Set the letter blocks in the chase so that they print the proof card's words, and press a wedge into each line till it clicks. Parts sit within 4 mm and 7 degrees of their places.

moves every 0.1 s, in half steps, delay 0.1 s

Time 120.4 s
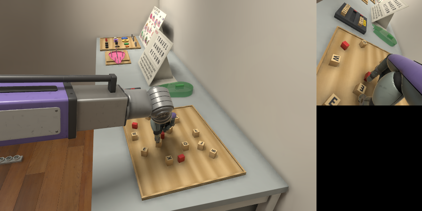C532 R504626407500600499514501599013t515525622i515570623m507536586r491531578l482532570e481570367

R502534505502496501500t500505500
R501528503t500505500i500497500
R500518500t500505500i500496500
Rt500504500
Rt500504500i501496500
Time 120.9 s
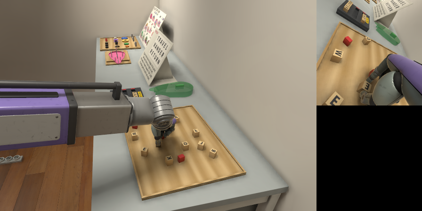C532 R504632408500600500512500599004t515532622i515566623m507536586r491531578l482532570e483575368

Rt500501499i500498500
Rt501506498i501494499m500499498r500500497l501500499
Rt501508497i501492499m500498496r500499496l502499496
Rm500498496r500499496
Rm500498496r500499496l502499496
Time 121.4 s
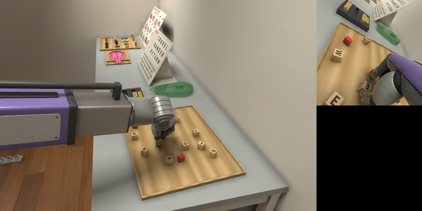C532 R504632408500600500512500599001t515533622i516564622m507535583r491530576l483531567e483575368

Rm500498496r500499496l501499496
Rm500499496r500499496l501499496
R499480497m500499496r500499496l501500497
R497454501m500499496r500499496l501500498
R489440526503512499500m500499496r500499496l501501498
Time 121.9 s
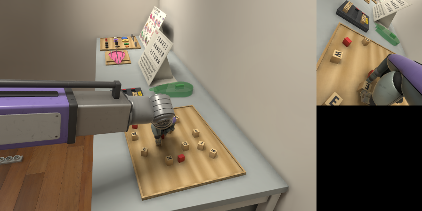C532 R504627408500600500512500599000t515533622i516564622m507533577r492529571l484530561e482572368

R479442561504526499500
R466458594507538498500m500500497r500500496l500501499
R459476615507546498500
R453488626510550497500
R453492626510550495500
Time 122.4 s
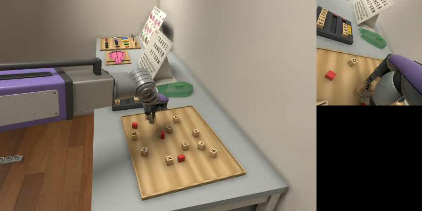C532 R495618432502600504545495589000t515533622i516564622m507532573r492529567l483531559e466565387

R453496626508550494500
R454496628508550494500
R454498630509550492500
R452500627507548492500
R452500629507550492500
